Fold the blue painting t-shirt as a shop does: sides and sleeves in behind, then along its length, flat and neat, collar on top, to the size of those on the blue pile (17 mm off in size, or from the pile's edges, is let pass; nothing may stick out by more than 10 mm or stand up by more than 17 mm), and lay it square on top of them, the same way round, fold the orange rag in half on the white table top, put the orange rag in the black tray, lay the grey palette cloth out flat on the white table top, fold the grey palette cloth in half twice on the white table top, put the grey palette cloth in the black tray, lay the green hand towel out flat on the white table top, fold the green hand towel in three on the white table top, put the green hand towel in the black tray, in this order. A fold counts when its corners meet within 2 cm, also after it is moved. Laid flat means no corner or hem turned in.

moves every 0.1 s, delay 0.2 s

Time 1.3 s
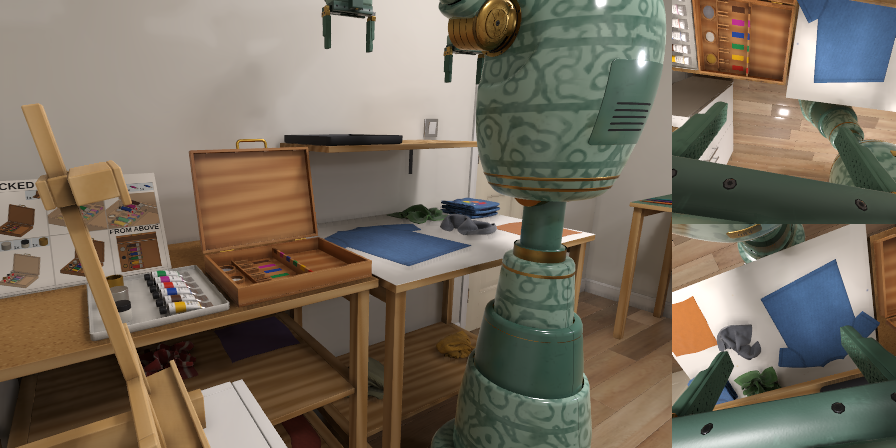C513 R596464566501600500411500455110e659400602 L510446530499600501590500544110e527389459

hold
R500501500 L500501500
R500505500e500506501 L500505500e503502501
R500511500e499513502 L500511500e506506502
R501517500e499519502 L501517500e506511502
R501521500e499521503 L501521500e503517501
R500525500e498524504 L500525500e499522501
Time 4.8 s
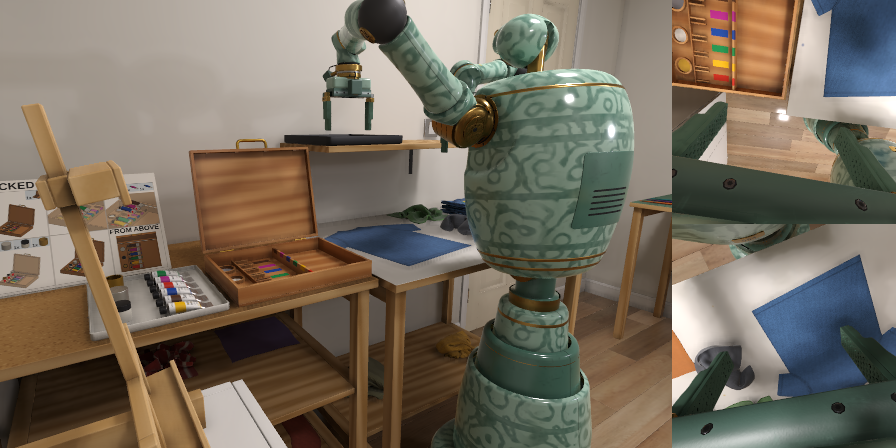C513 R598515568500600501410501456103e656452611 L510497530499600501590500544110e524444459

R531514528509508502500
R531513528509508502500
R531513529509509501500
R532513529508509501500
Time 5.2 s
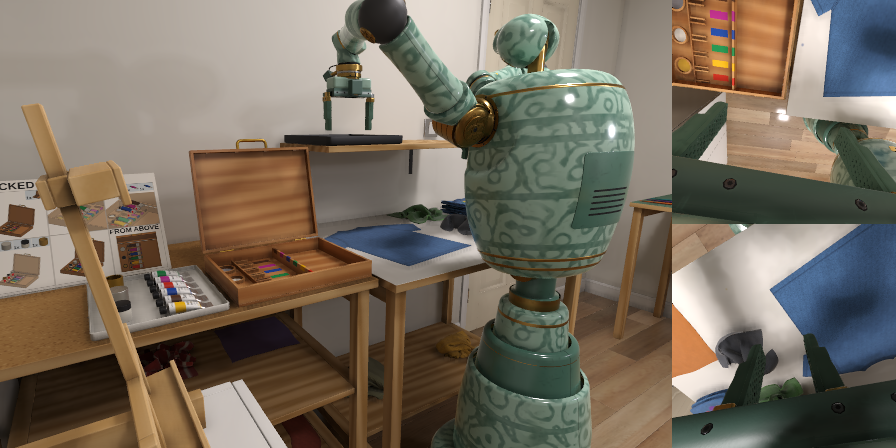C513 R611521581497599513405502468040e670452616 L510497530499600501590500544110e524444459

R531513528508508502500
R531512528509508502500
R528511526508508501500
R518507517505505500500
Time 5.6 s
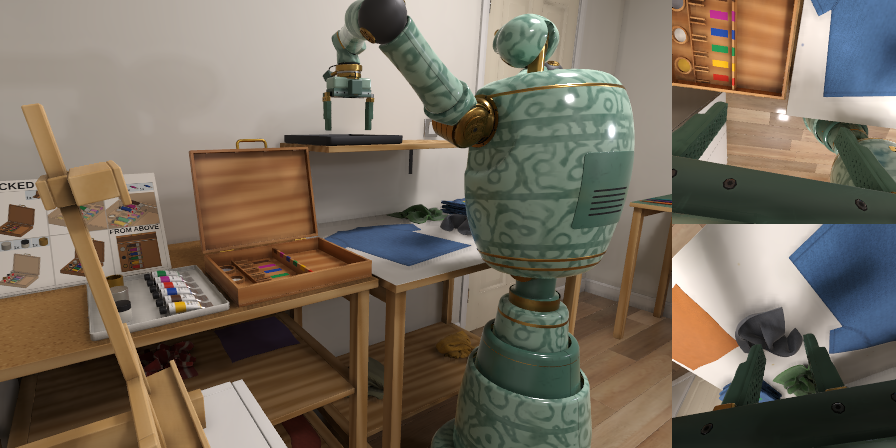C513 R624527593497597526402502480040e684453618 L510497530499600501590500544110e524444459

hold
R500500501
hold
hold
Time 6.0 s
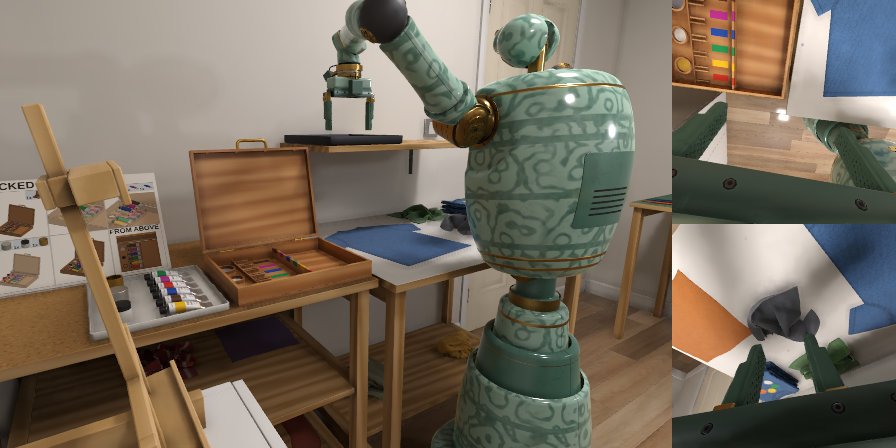C513 R632530600498594533401502488040e692455618 L510497530499600501590500544110e524444459

R501499500500500500540
R500499500500500500540
R500500500500500500540
R500500500500500500529
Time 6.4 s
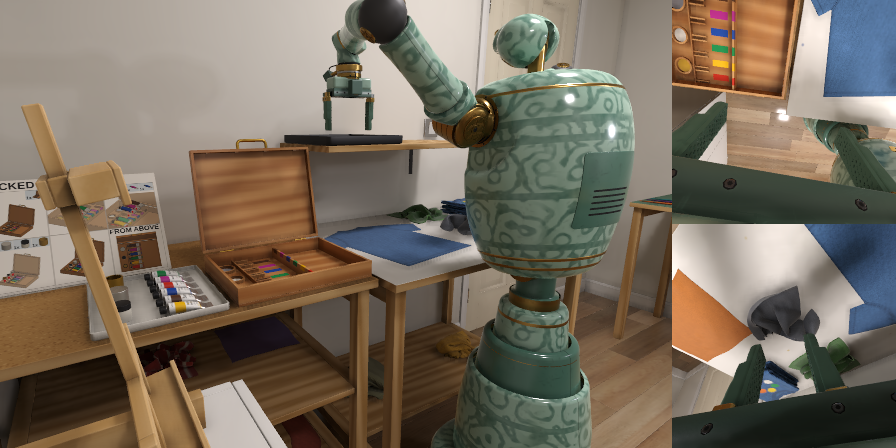C513 R632530601498594533401502488054e692454618 L510497530499600500590500544110e524444459

hold
hold
hold
hold
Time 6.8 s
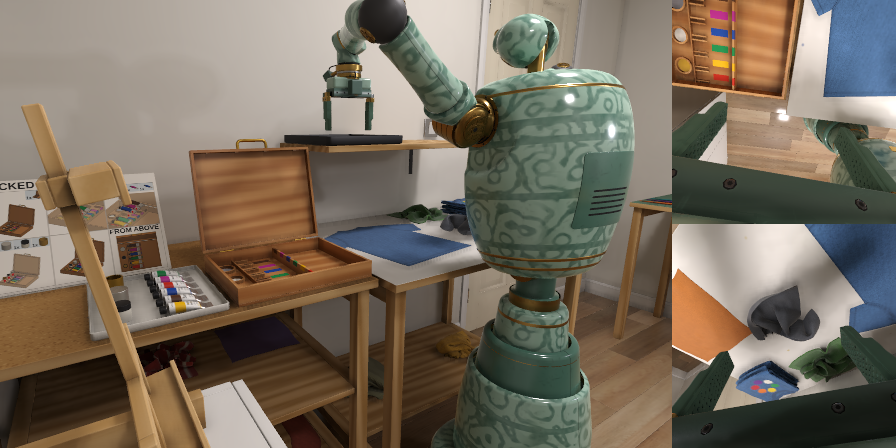C513 R632530601498594533401502488110e692454618 L510497530499600500590500544110e524444459

hold
L499502499
L498504499500501500500
L498507499500503500500
L497510498500504500500
L495513498500504500500
L495516498500505499500
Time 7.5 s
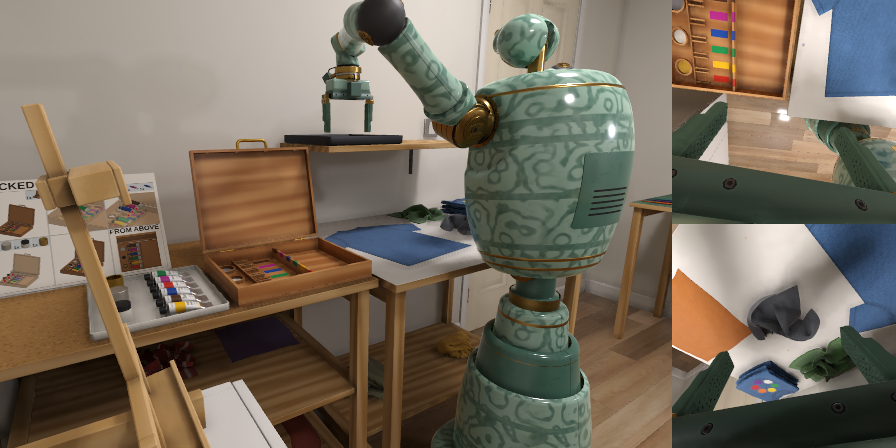C513 R632530601498594533401502488110e692454618 L510498530499600500591500543110e523446458

L495520498499506499500
L495524498499508499500
L495527499499509499500
L496530500500510499500
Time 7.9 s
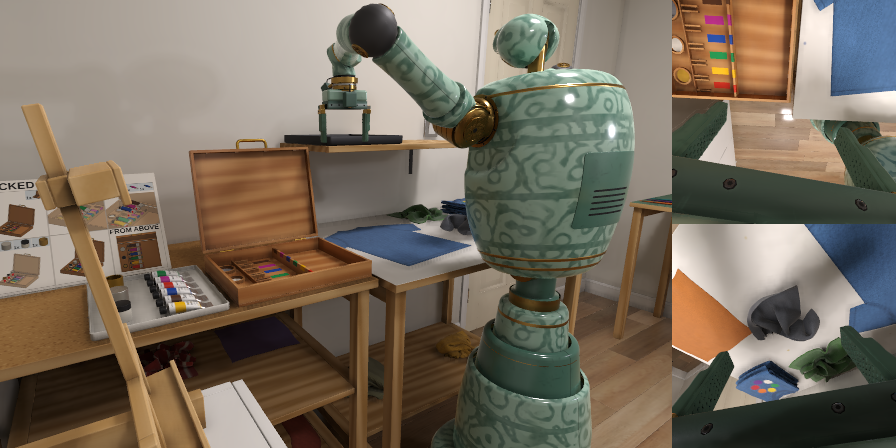C513 R632530601498594533401502488110e692454618 L507505529500600500593500536110e519451458

L498534502500511499500
L499537506501510499500
L500538511503507500500e486525505
L500538516506501500500e489521505
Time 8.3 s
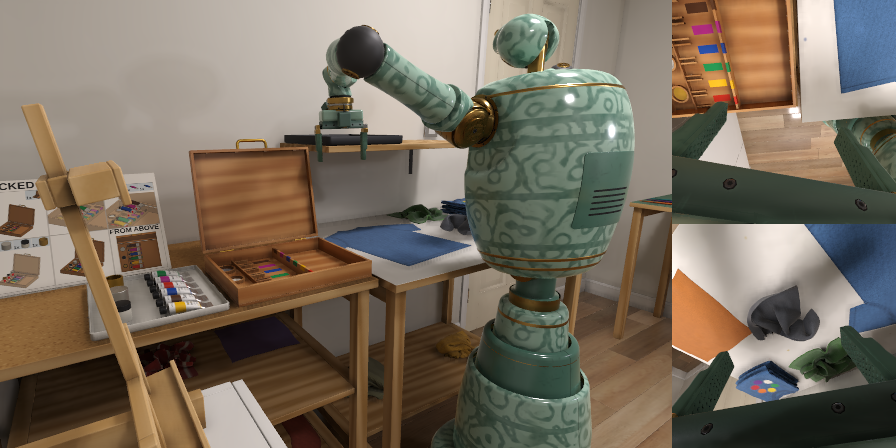C513 R632530601498594533401502488110e692454618 L505519529502600499598498521110e513462458

L499534520508495500500e491517505
L498529522510490501500e494511505
L496525523512488501500e496508504
L496523523513487501500e497506504
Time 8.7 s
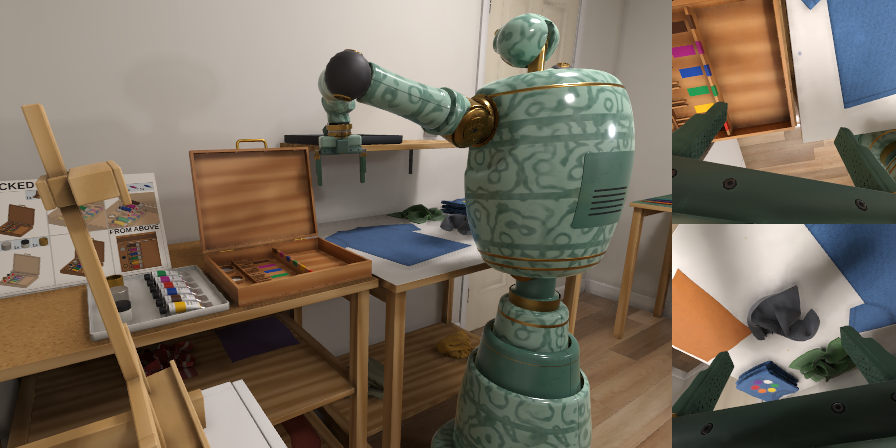C513 R632530601498594533401502488110e692454618 L505535536503600506598496518110e507471460

L496521524514486500500e497505503
L496520525515487499500e497505505
L497518525516488498500e498503502
L500518525517490497500e498503502
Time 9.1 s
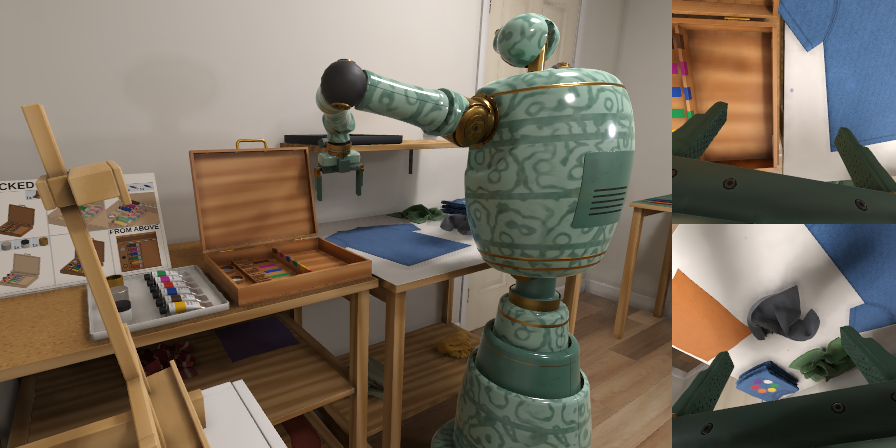C513 R632530601498594533401502488110e692454618 L503545546500597524593492535110e505475462

L503515524518492496500e498505503
L506512524519493495500e498506501
L508507524521496495500e498507502
L510501524522500495500e498506501
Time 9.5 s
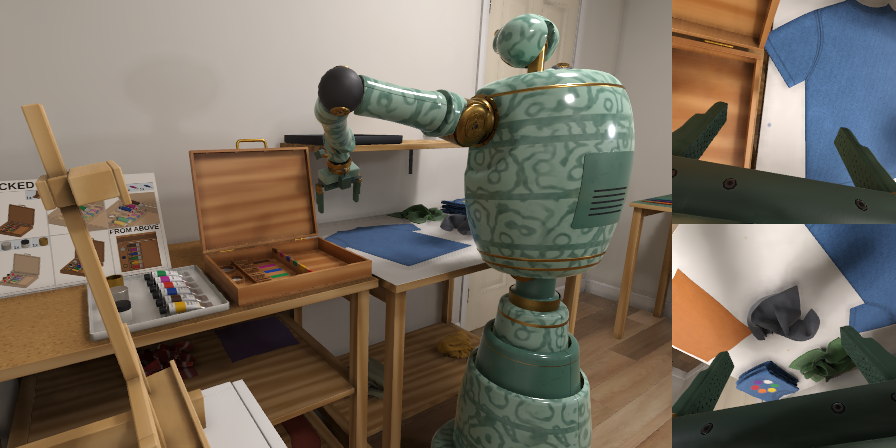C513 R632530601498594533401502488110e692454618 L503553556499589546587478544110e504478464

L512495523523503496500e499508499
L516490521524506496500e499508500
L520484518525509496500
L525481512525512495500
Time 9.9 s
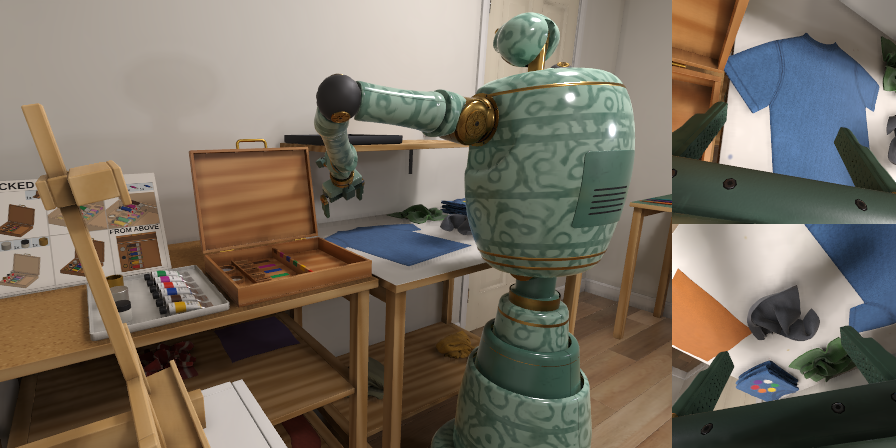C513 R632530601498594533401502488110e692454618 L507555567504570571584459535110e503481464

L532480506525515494500
L536480498523517493500e500510499
L541479491522518490500e500511498
L545478483521521488500e499510499
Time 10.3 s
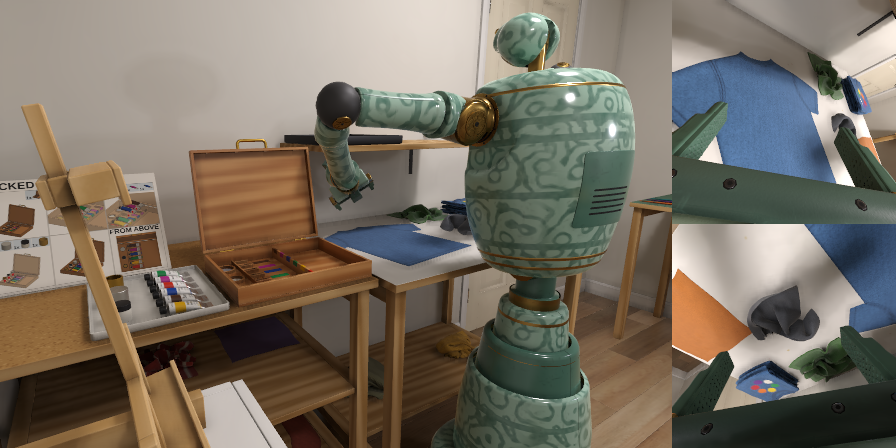C513 R632530601498594533401502488110e692454618 L518548572522540589584446503110e503485464

Re499498499 L547479473519523487500e500511499
L547479465517524485500
L545480458515526483500
L541480451513527481500
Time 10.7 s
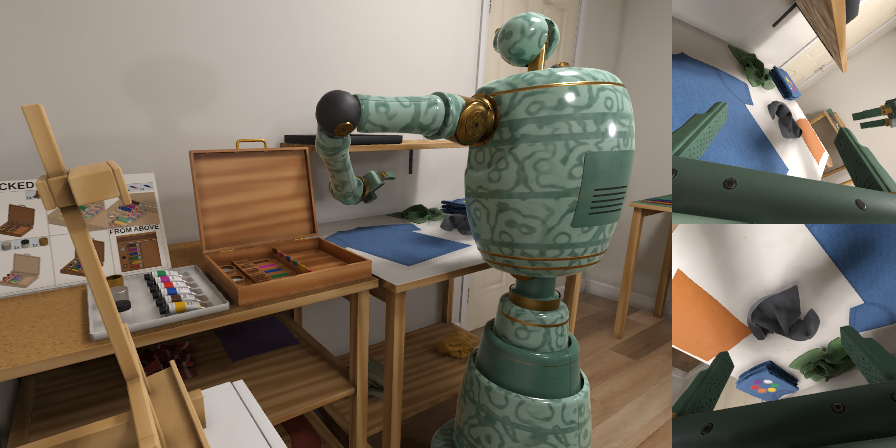C513 R632530601498594533401502488110e692454618 L537539565552507585570439462110e503489463

L535482446510528480500
L533485442507530479500
L537500462504526487500
L535518504502510502500e498533513
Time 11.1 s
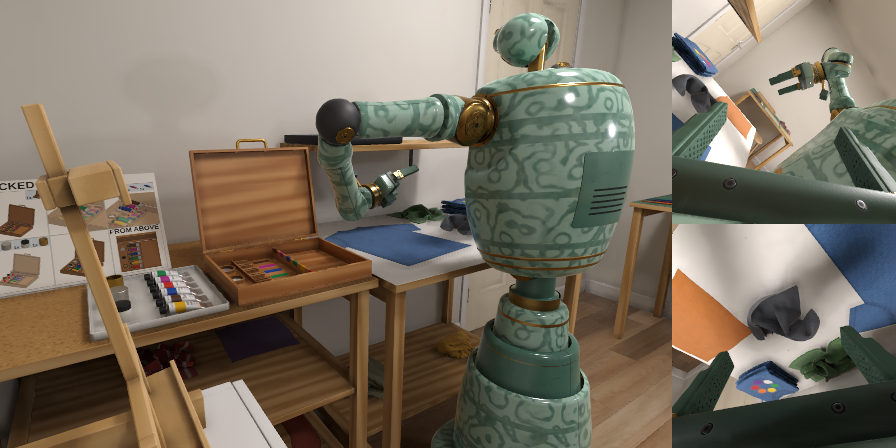C513 R632530601498594533401502488110e692454618 L554531545578475558532436430110e503493463

L526527538501495514500e498529515
L518528552499488518500
L512526553497485517500
L508524552496484516500
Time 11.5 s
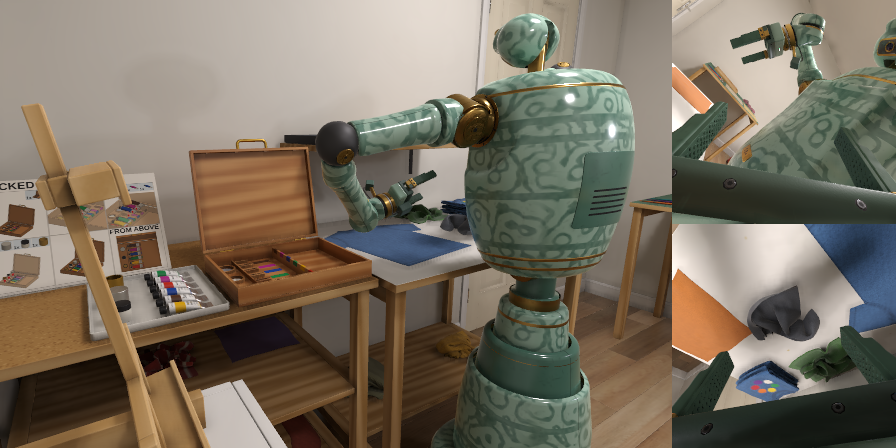C513 R632530601498594533401502488110e692454618 L568536543586472543518438424110e502505468

L505523551494484515500
L502522549492484514500
L499520546491484513500
L497518541491484512500
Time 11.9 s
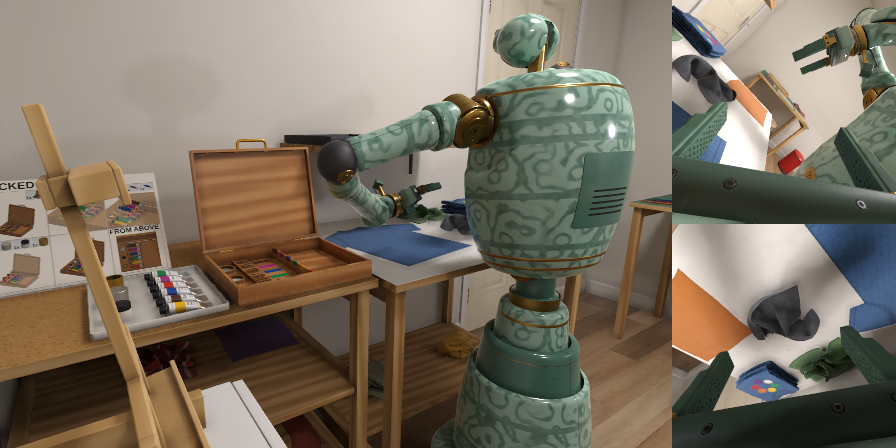C513 R632530601498594533401502488110e692454618 L572547564579493561546441433110e503515474

L495517537490485512500
L494517534489486511500
L493515531489486510500
L493514526489487510500
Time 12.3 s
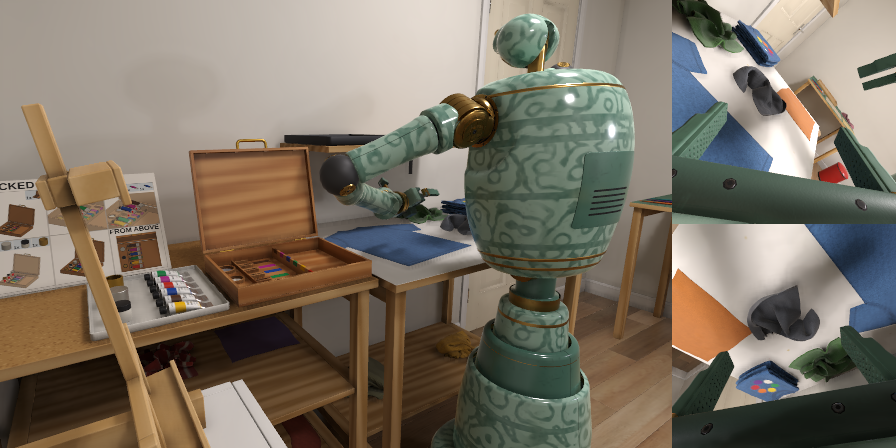C513 R632530601498594533401502488110e692454618 L571555582564514576568444453110e504522481

L493513521489488510500e506514516
L493511518489488510500
L494510514489489509500
L494508511490491509500
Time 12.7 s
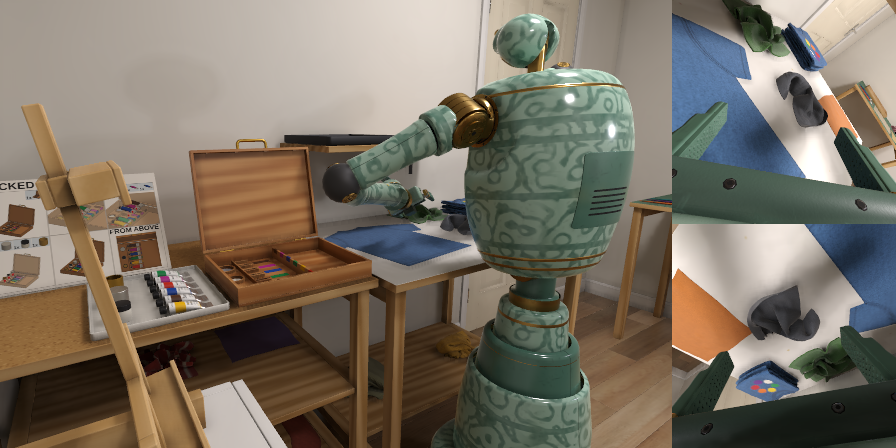C513 R632530601498594533401502488110e692454618 L569561593546534582582449475110e505528488

L495507508491492509500e506511515
L495506506491493509500e508512515
L494505503491493509500e507510515
L494503502491494509500e506508515
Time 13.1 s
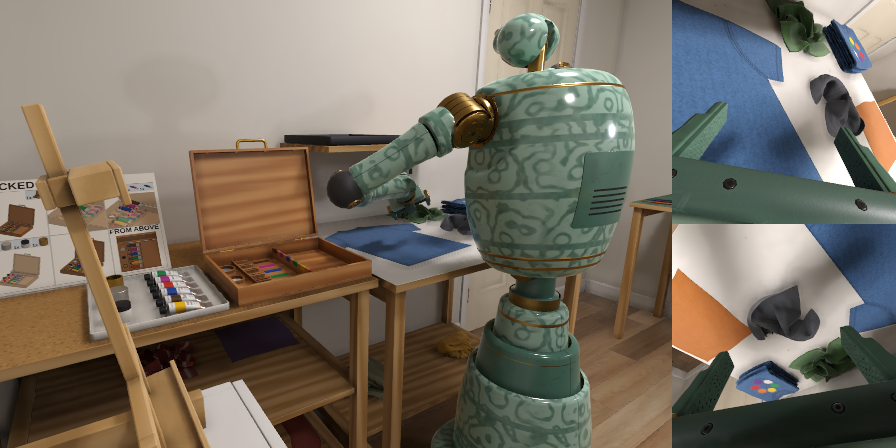C513 R632530601498594533401502488110e692454618 L566565598529551581591458494110e508533495

L495502501492495508500e506507514
L495500500493495508500e506507514
L495499499494496508500e506506513
L495498499494496508500e506505513
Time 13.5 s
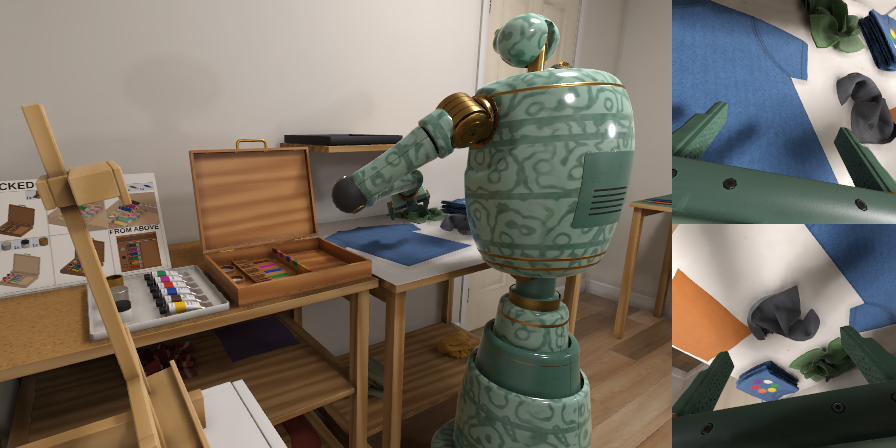C513 R632530601498594533401502488110e692454618 L564567600515564576595469507110e511536502

L496497498495497508500e506505512
L496497498495497507500e506505511
L496497498496498507500e505504510
L496496498496498506500e505503510
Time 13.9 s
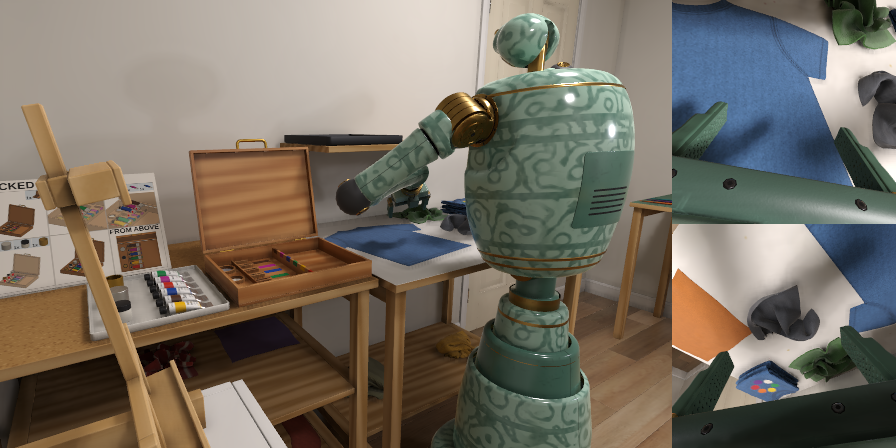C513 R632530601498594533401502488110e692454618 L562566599503571570597481515110e513539507

L497496498497498506500e504503508
L497495499497499505500e504502508
L498496499498499504500e504502506
L497496499498499504500e503502505
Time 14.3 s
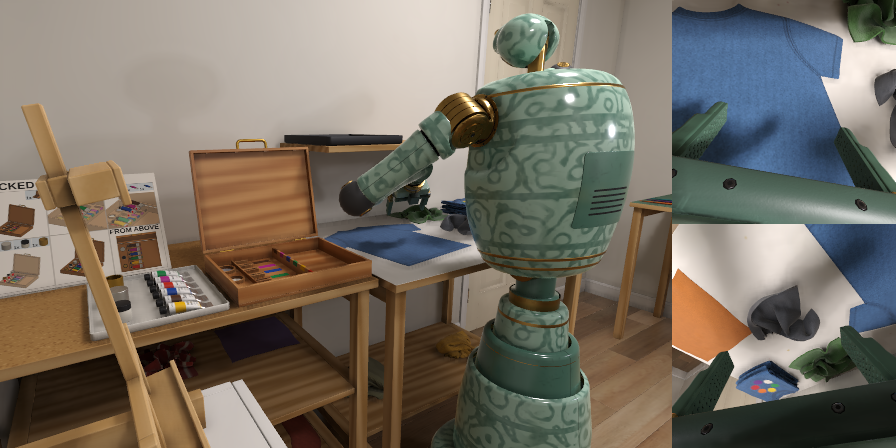C513 R632530601498594533401502488110e692454618 L560565598494575566598491519110e515540511

L498497498498499504500
L499497499499500503500
L499498499499500502500
hold
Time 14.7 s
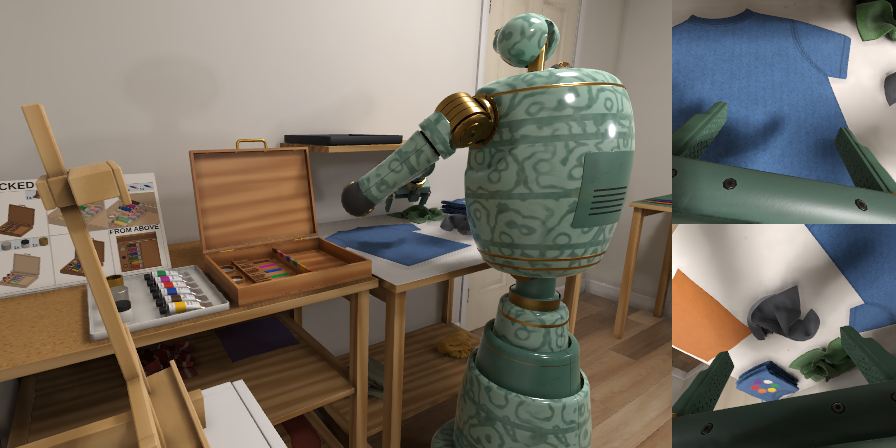C513 R632530601498594533401502488110e692454618 L559563598489576563598498520110e517541513

L500499500
hold
hold
hold
B500500492
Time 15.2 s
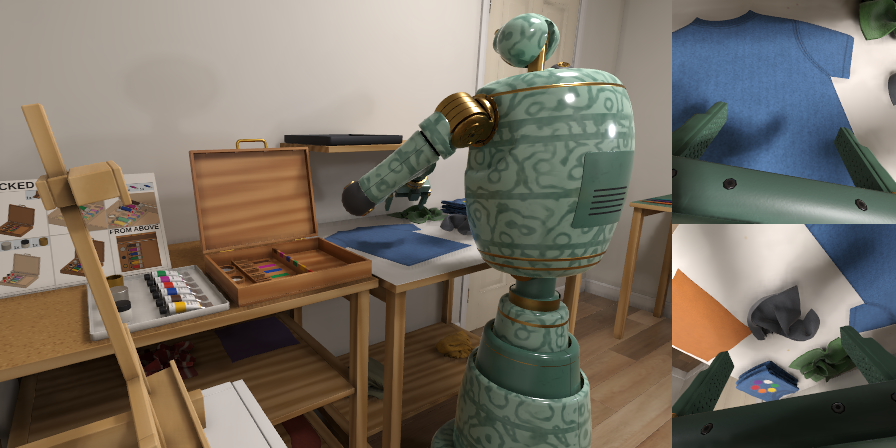C513 R632530601498594533401502488110e692454618 L559563598487577563598500520110e517541514

B500500475
B500500459
B500500453
B500500458
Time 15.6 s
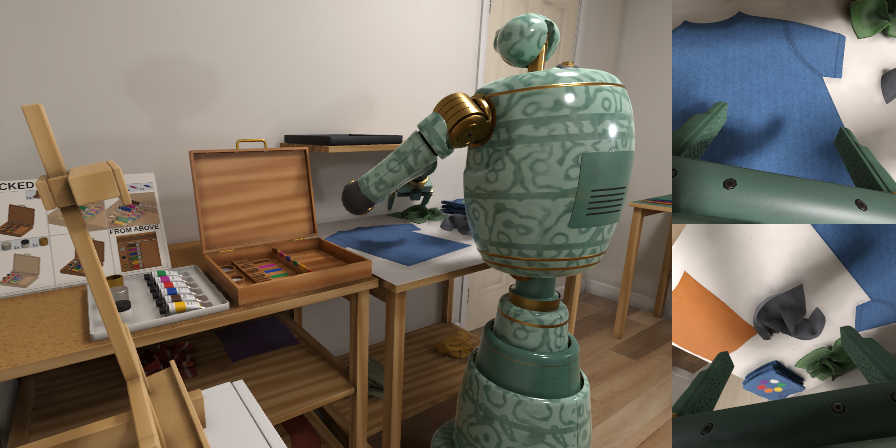C513 R636530601500594533400502492110e696454616 L563563601491577563599500515110e517541518

B500500473
hold
hold
hold
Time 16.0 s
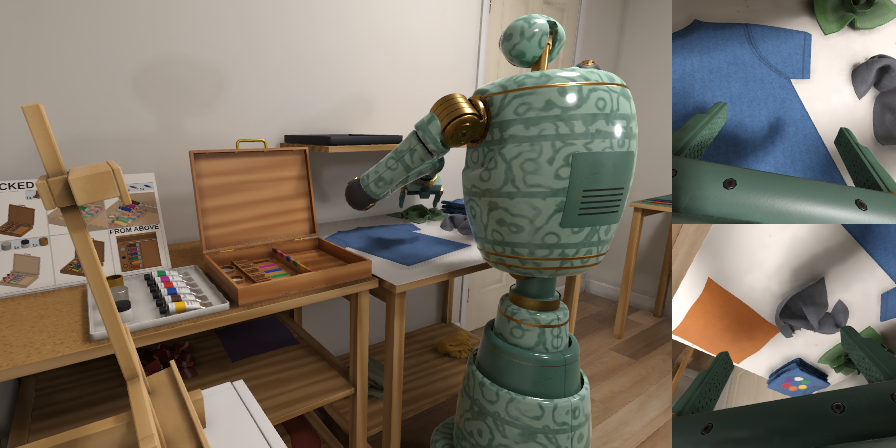C513 R646530600503594533400502503110e708454608 L573563608497577564600500505110e519541532

hold
hold
R491513497499495500460 L500504512500496500460
R481525494497490499460 L500509524501492500460
R477532493496488499460 L500511530501491501460
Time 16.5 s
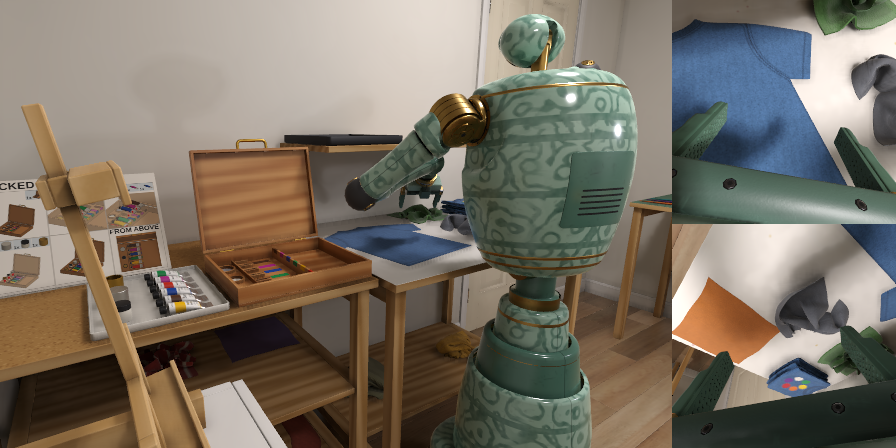C513 R646530600503594533400502502110e708454608 L573563608497577564600500505110e519541532

R477531492497488499460 L500511529501491501460
R478530491497488500467 L501510528501491501465
R478529492497487500500 L501510528501491500500
R477530493497487500500 L501510529502490500500
